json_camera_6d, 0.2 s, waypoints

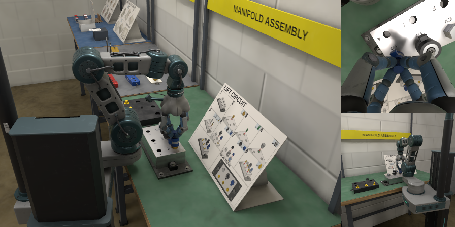R 15 69 1228, -1 87 49, 79 -30 54, 16, tips 0 -17 157, 18 0 157, 0 18 157, -18 0 156. Base. Camera 1701, 1 -87 -49
{"arm": {"position": [0.015, 0.069, 1.228], "rotation": [-0.618, -0.393, 0.681, 0.786, -0.298, 0.542], "gripper": 0.016, "thumb": [0.000, -0.017, 0.157], "index": [0.018, 0.000, 0.157], "middle": [0.000, 0.018, 0.157], "ring": [-0.018, 0.000, 0.156]}, "base": [0.000, 0.000, 0.000]}

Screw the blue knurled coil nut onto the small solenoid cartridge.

{"arm": {"position": [0.015, 0.069, 1.228], "rotation": [-0.130, -0.490, 0.862, 0.991, -0.057, 0.117], "gripper": 0.002, "thumb": [0.000, 0.003, 0.145], "index": [-0.013, 0.000, 0.136], "middle": [0.001, -0.014, 0.136], "ring": [0.011, 0.000, 0.137]}, "base": [0.000, 0.000, 0.000]}
